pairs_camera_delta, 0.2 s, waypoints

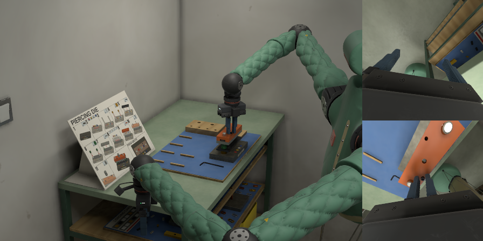R 213 43 2215, 1 94 35, 93 -14 34, 16. L -124 350 1792, 1 94 35, 0 -35 94, 110. Base. Camera 960, 0 -94 -35

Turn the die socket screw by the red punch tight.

R: position x=+0 y=+1 z=-1 rotation rx=-0.2 ry=-26.4 rz=-9.5 | L: position x=+0 y=+0 z=+0 rotation rx=+0.1 ry=+0.0 rz=+0.0 | base forward=+0 left=+0 turn_left=+0.0
